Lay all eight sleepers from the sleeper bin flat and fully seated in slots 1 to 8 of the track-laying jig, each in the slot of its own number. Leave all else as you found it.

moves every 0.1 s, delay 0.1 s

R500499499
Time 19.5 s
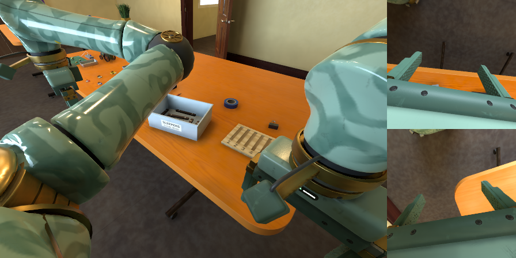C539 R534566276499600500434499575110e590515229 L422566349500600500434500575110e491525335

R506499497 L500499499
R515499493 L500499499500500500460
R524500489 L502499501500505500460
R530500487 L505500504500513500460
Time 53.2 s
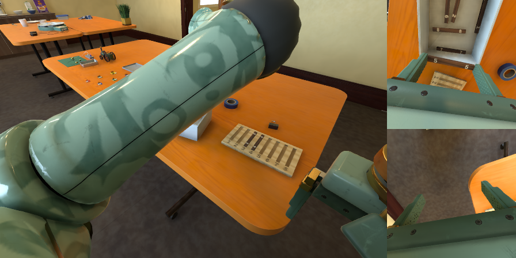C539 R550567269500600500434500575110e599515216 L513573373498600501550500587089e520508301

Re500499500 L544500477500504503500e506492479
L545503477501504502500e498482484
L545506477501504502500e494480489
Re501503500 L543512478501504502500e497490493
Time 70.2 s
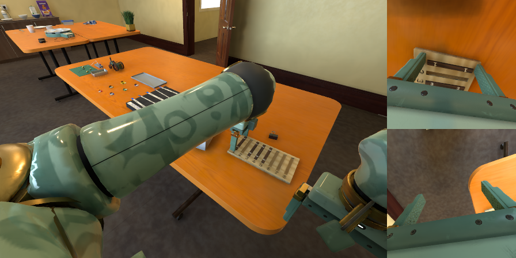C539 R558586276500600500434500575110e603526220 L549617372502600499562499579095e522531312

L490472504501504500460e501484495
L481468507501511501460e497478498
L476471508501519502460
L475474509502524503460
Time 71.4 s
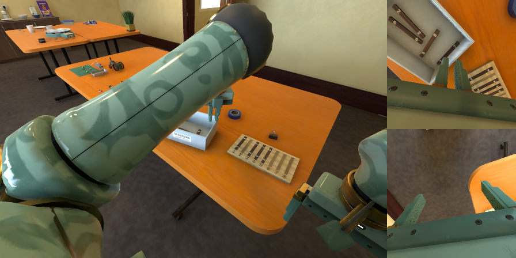C539 R558586276500600500434500575110e603526220 L521597384501600509600499503013e517513313

L474503509503523500500e492498508
L479503507503518500500e495501507
L488502505502512500500e495498504
L494500502e497499503
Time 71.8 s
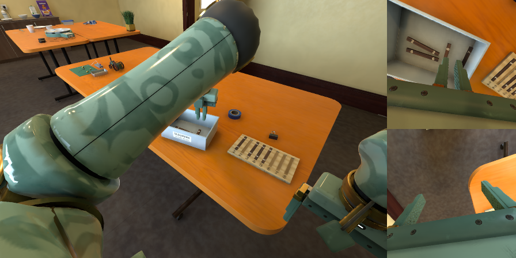C539 R558586276500600500434500575110e603526220 L511599388504599512595499470013e514512317

Le498498501
hold
hold
L500513501500500500504e506515501
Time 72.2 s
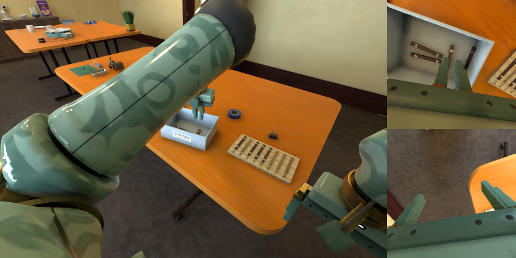C539 R558585276500600500434500575110e603526220 L509599389505599513594500466013e512511317

L500527502e508526504
L500537502
L499537503e503528507
L499529501501500500500e505526503
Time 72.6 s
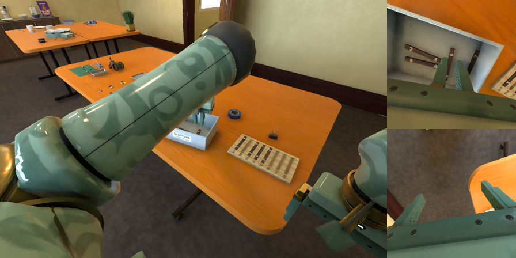C539 R558586276500600500434500575110e603526220 L510609389505599512594500466017e514520319

L500520500e504519501
L500508500
L499503499
hold
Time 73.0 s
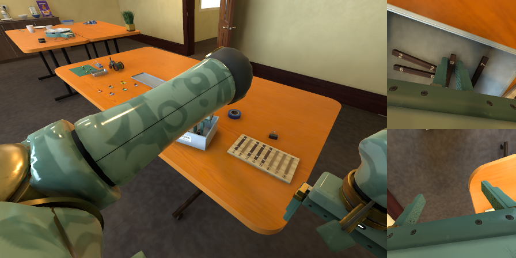C539 R558586276500600500434500575110e603526220 L509618390505599513594500466017e516528320

hold
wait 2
L500498500
L501498500500500500491
L501498499
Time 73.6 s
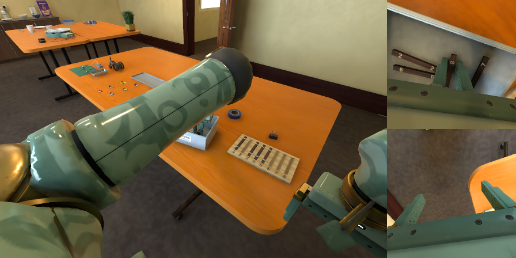C539 R558586276500600500434500575110e603526220 L509618390505599513594500466017e516528320

L500499499
hold
L499497500
L499485499
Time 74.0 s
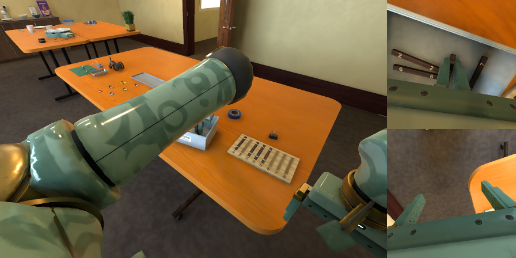C539 R558586276500600500434500575110e603526220 L510618390505599513594500466009e516528320

L500471499
L502458498500502499500
L506453496499503499500
L521461489499504498500
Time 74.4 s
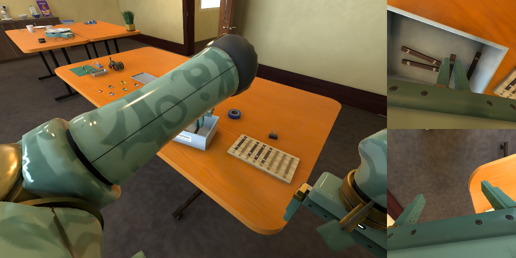C539 R558586276500600500434500575110e603526220 L510607389506599513594499465009e516521318

L536474482498505498500
L545487477498505498500
L548495476498505498500
L549500475498505498500
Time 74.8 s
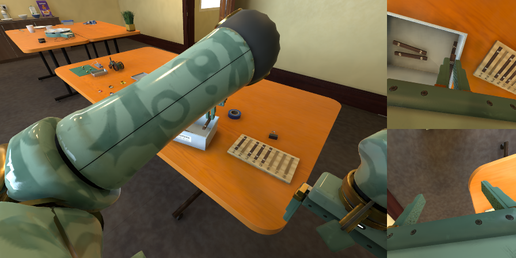C539 R558586276500600500434500575110e603526220 L523595383509599511591496459009e520515310

L549501475498506498500e512504481
L549503475499506498500e510503483
L548505476499505498500e510507484
L548509476498505497500
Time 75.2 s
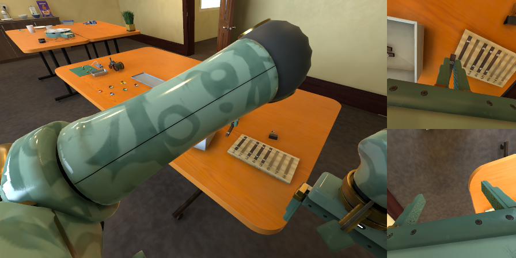C539 R558586276500600500434500575110e603526220 L543596373512599508587493452009e525516301

L547512477498505497500
L547513477498505498500e506515493
L547514476498506498500e503513497
L546514476498506498500e503516500
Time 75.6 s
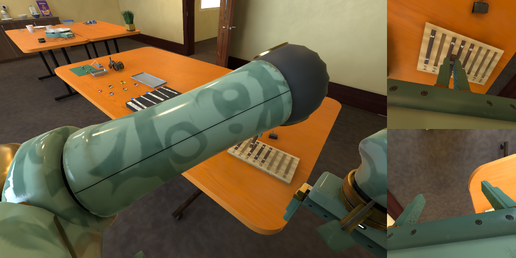C539 R558586276500600500434500575110e603526220 L563601362515599504583489446009e529522297

L546515477499505498500e503520502
L544515478499504498500
L539514481499503498500
L527515487
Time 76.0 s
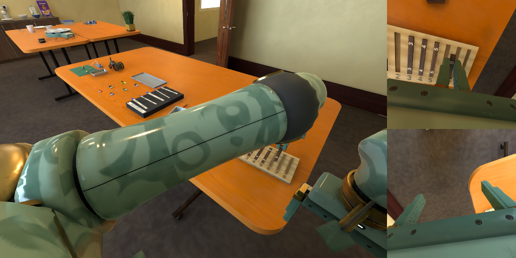C539 R558586276500600500434500575110e603526220 L582607352517599500579487440009e530531298

L516514493
L507509497
hold
hold
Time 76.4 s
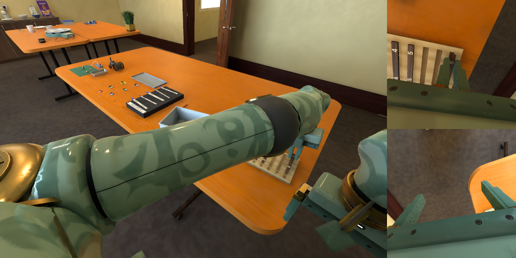C539 R558586276500600500434500575110e603526220 L590613348518598499578485439009e530539301

hold
hold
L499504499
L499508498
L499508499499500499500
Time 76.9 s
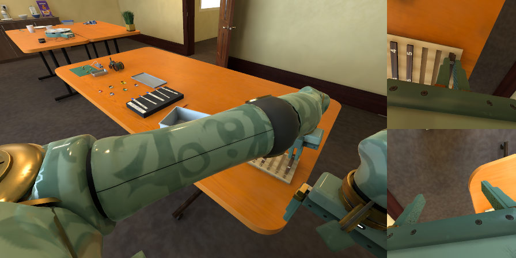C539 R558586276500600500434500575110e603526220 L591613348518598499578485439009e530540301

L499504500
L499502501500500500500
L500500500502500500500
L500500500504500502500
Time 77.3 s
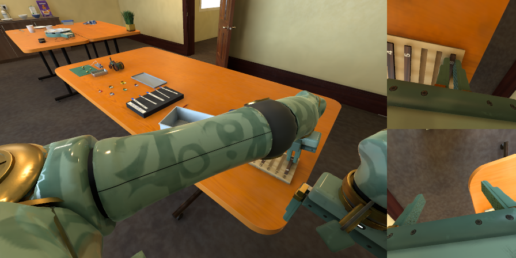C539 R558586276500600500434500575110e603526220 L590616348519598499578484440009e529541301

L500500500506500504500
L500501500507500507500
L500501499506500507500
L500500499504500504500
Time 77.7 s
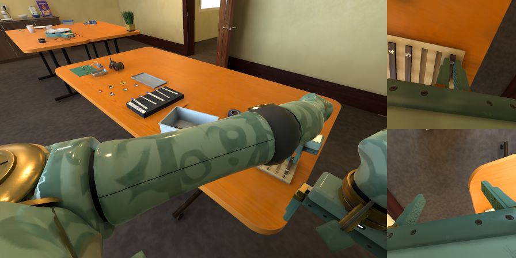C539 R558586276500600500434500575110e603526220 L591617348513599506579493439009e530543299

hold
hold
hold
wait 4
L500499500500500500507
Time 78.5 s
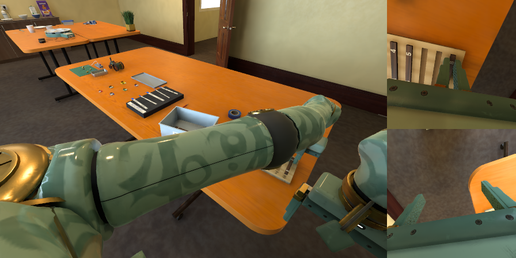C539 R558586276500600500434500575110e603526220 L591617348510599510579498438009e530544299

hold
hold
hold
L497493501e501489499
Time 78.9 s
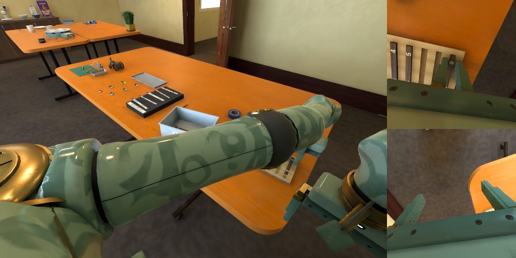C539 R558586276500600500434500575110e603526220 L591617348510599510579498438016e530545299

L492483503e503474496
L481478507500499500540e502461494
L465481511499499501540e499457493
L454485514498498501540e496459496
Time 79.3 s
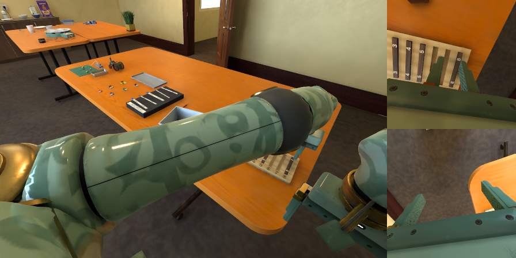C539 R558586276500600500434500575110e603526220 L585610351510599510579498439046e531535298

L450487517498497502538
L451487518498496502500
L450486519498495502500
L451487518499495502500
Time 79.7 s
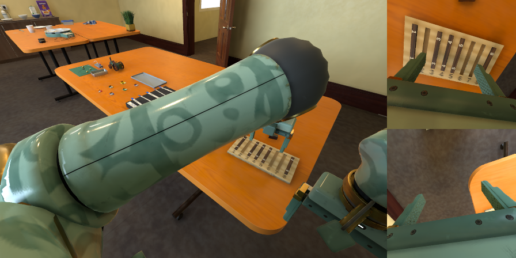C539 R558586276500600500434500575110e603526220 L565605358508599508582498443095e528520297

L450487519499496502500
L450487519498496502500
L451488519498496502500
L451491519498496502500e487490514
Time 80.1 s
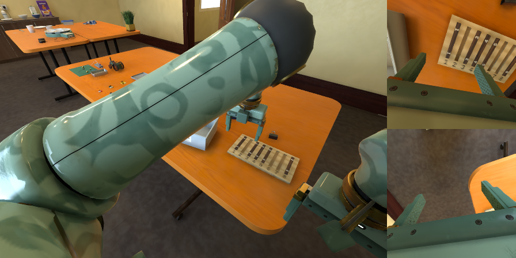C539 R558586276500600500434500575110e603526220 L545600366505600506585499447095e523511302

L450495518498496501500e490497515
L450498518498495501500e490500516
L451500518498496502500e490503517
L449500519498496502500e490506520
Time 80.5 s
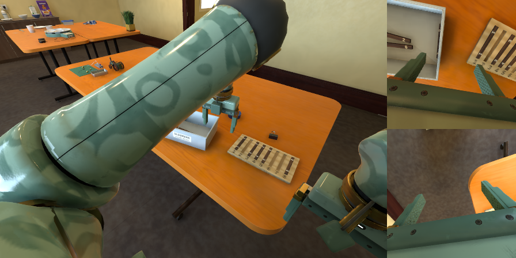C539 R558586276500600500434500575110e603526220 L524598374503600504588499453095e518508308

L450501519499496501500e490510519
L452501519499496501500e488509520
L454501517499496501500e483505522
L459502514499497501500e481503522
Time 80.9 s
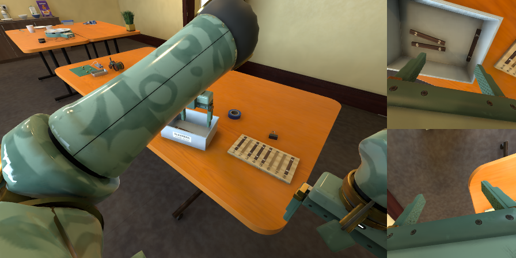C539 R558586276500600500434500575110e603526220 L504599383502600501591499458095e513511317

L469501512499498501500e483500516
L480500507499498501500e489501510
L491499503500499501500
hold
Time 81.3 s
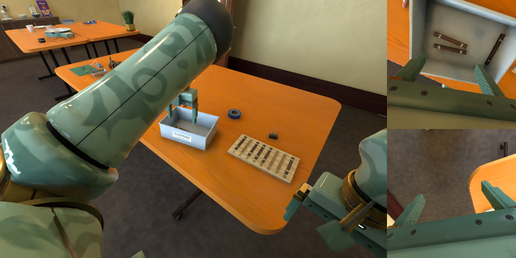C539 R558586276500600500434500575110e603526220 L493599387501600500592499461095e506512324

hold
hold
L499513500
L499527500
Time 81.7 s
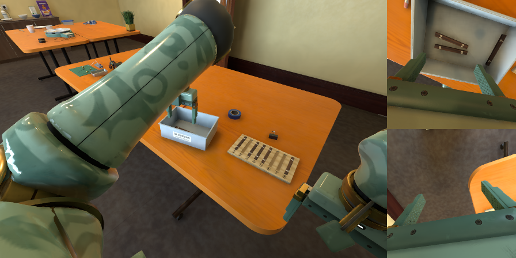C539 R558586276500600500434500575110e603526220 L492600387500600500592500460095e506512324

L499536500
L500535501
L500528500
L500519499
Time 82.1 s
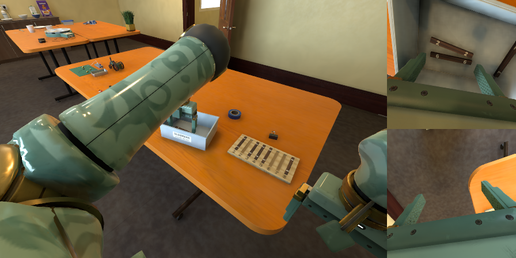C539 R558586276500600500434500575110e603526220 L492614387500600500592500461095e506520327

L500509500e503509500
hold
hold
hold
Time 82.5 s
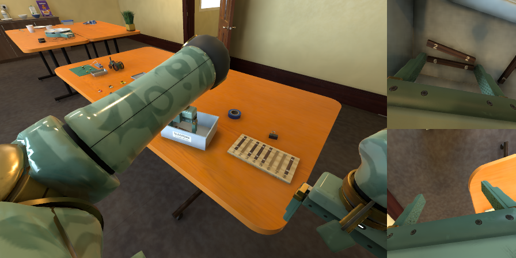C539 R558586276500600500434500575110e603526220 L492618387500600500592500461095e507525328

L499499499500500500491
hold
hold
hold
L500497500
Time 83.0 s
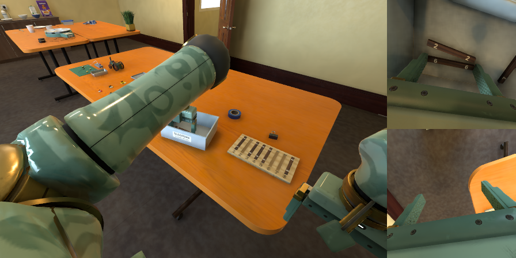C539 R558586276500600500434500575110e603526220 L492618387500600500592500461089e507524328

L501487499
L504474498500499500500
L511462494501495500500
L519457491501489500500
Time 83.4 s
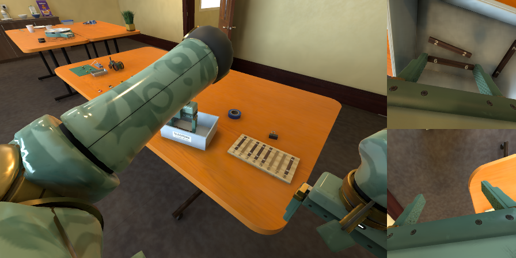C539 R558586276500600500434500575110e603526220 L494611387500600500592500462089e508521326

L529460486501483500500
L537469483502479500500
L544481481502478500500
L547491480502478500500
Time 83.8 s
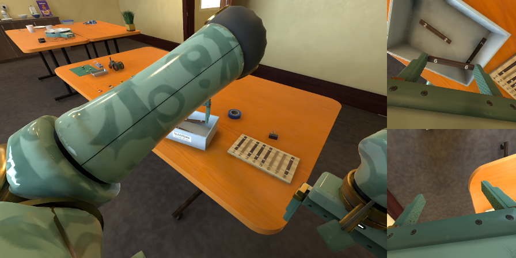C539 R558586276500600500434501575110e603526220 L507596381500600503599501486089e516514315

L548498479502478500500
L548501479502478500500e521515471
L548505479502478501500e516513476
L547507480502478501500e507499483
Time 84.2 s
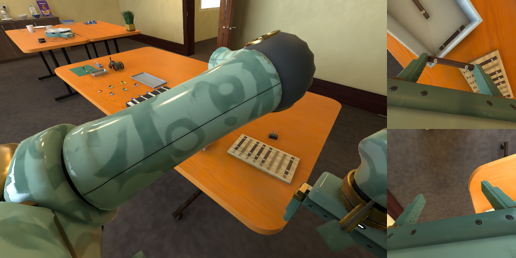C539 R558586276500600500434500575110e603526220 L526595372497600505598501518089e526519301

L547511479502478500500e502492490
L546512480502478500500e500494496
L546515480502478501500e502504499
L547515480502478501500e503511500
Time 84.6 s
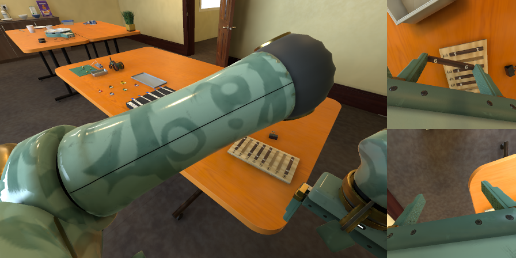C539 R558586276500600500434500575110e603526220 L546600363494600506587502549089e528518296

L547515480502478501500e504519503
L546514480501478501500e504527505
L542515482501482500500e504532507
L537515485501488500500e500534509
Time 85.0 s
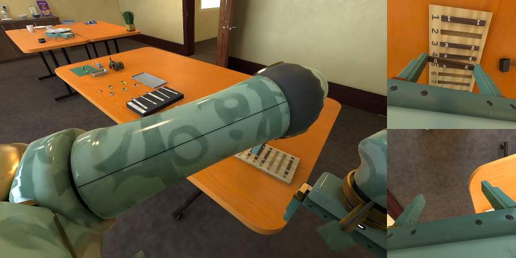C539 R558586276500600500434500575110e603526220 L566607355489599505568503573089e530526297

L526515488500493500500e497530510
L515515492e496523509
L506510498500500499500
hold
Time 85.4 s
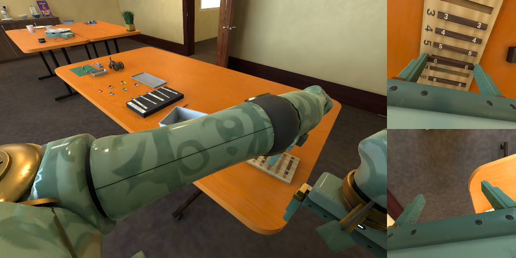C539 R558586276500600500434500575110e603526220 L575613350488599505561503579089e529539301

hold
hold
L500502500
L500505500
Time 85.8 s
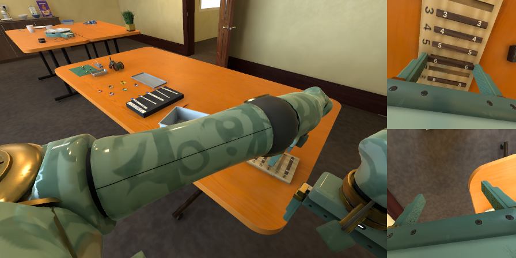C539 R558586276500600500434500575110e603526220 L576613350489599505562503579089e529539301

L499505500
L500503501
L500502501
L500501501501500498500
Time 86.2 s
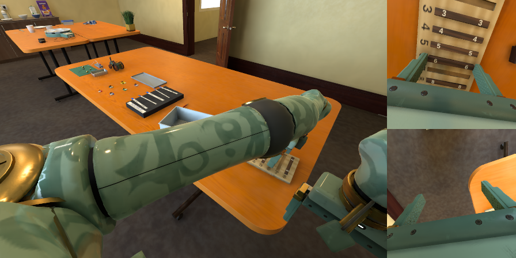C539 R558586276500600500434500575110e603526220 L576615351489599505562503579089e529541302

L501501500499500495500
L500501499497500493500
L499501499495500492500
L499501499495500493500
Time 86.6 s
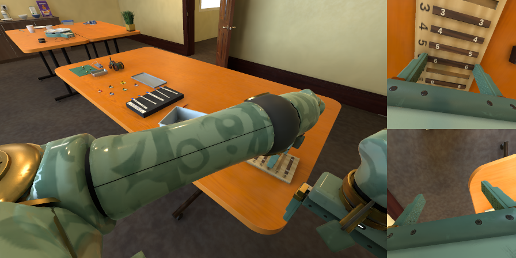C539 R558586276500600500434500575110e603526220 L576616351496600502562500579089e529539301

L499501499497500495500
L499500500
hold
hold
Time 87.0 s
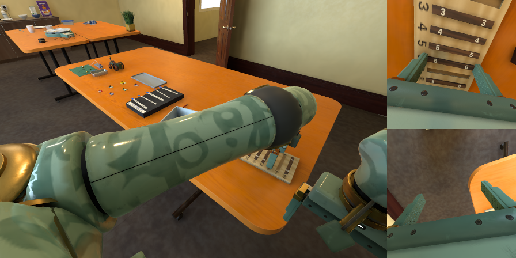C539 R558586276500600500434500575110e603526220 L576617351502600499562500579089e529536301

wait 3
L499500500
hold
hold
L499500500500500500510
L499500500500500500506
hold
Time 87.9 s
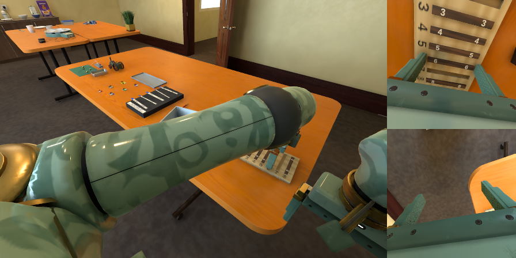C539 R558586276500600500434500575110e603526220 L576617351502600498562500579099e529536301

hold
L498494500
L493483502
L483477508500503500500
